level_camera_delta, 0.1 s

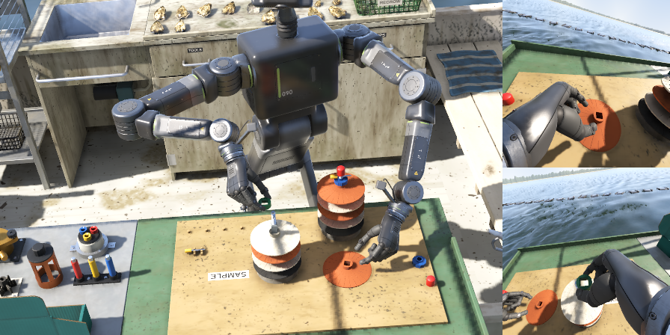R -67 1277 1397, 63 74 -23, -34 0 -94, 17, tips 16 24 124, 15 67 126, 7 44 66, -10 41 59, -21 41 53. L 196 1475 1371, -75 65 -8, -11 0 99, 24, tips 15 -20 124, 15 -74 125, 7 -43 75, -10 -41 66, -21 -39 60. Base. Camera 1538, -5 64 77, 100 8 0

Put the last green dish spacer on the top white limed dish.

R519504489500500500485t500506499i501493498m500500499r500500500l501500500 L500500500500500500501t500500500i500499500m500500500r500500500l501500501 B500500500
